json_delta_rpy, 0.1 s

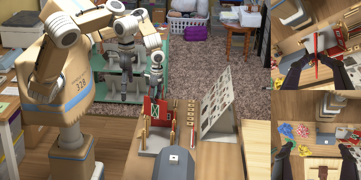R 336 -234 535, 0 0 -100, 0 100 0, 126, tips 0 -74 146, 0 74 147. L 397 156 268, -3 -5 -100, 36 93 -6, 0, tips 0 9 145, 0 -6 146. Base. Camera 574 -1473 1181, -15 87 -46, 99 16 -1

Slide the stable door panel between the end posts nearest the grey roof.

{"right": {"position": {"x": -0.1, "y": -0.4, "z": 0.0}}, "left": {"position": {"x": 5.4, "y": -16.8, "z": 1.3}, "rotation": {"roll": -0.5, "pitch": 0.0, "yaw": 4.2}}}
